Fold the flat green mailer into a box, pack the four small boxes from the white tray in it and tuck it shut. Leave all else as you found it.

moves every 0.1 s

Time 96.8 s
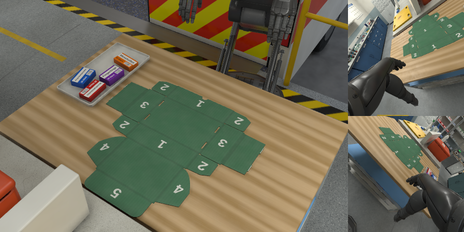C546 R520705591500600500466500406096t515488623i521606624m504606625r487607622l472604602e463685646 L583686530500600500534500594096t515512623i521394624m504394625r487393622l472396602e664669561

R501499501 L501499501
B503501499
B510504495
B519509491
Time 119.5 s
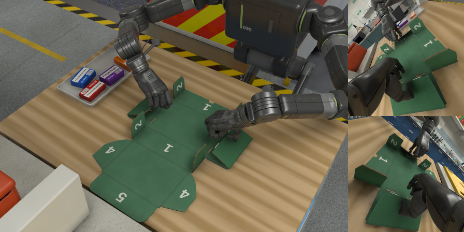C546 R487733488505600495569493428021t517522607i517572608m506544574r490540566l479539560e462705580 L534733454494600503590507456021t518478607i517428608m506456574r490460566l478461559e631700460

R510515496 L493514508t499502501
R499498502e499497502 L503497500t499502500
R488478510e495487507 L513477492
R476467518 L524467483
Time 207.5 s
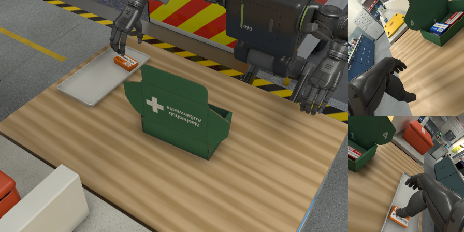C546 R460706538498600497437497422078t515500624i521593626m504593626r487594622l472594607e461678632 L601701461501600499564500576081t514501624i521405625m504405625r488405622l472405607e689683484

R476517547502505498500
R478509546502505499500
R485503532502503499500
R494500514
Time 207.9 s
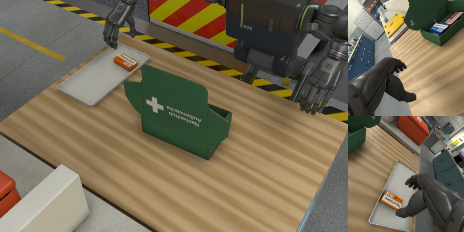C546 R453710553500600499433500426078t515500624i521593626m504593626r487594622l472594607e468684647 L601701461501600499564500576081t514501624i521405625m504405625r488405622l472405607e689683484

hold
hold
hold
hold
hold
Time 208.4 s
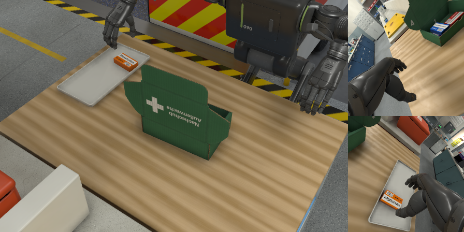C546 R453710553500600500433500426078t515500624i521593626m504593626r487594622l472594607e468684647 L601701461501600499564500576081t514501624i521405625m504405625r488405622l472405607e689683484

R500500499
hold
hold
hold
R503521498500501500500t500503500i500498500m500498500r500498500l500497501
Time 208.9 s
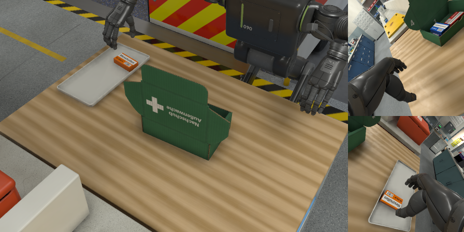C546 R453710553500600500433500426078t515500624i521593626m504593626r487594622l472594607e468684647 L601701461501600499564500576081t514501624i521405625m504405625r488405622l472405607e689683484

R505542496t500505500i500496500m500495500r500495500l500495502
R505554496500501500500i500496500l500495502
R502547498t500505500i500496500m500495500r500495500l500495500
R501533500t500505500i500496500m500495500r500495500
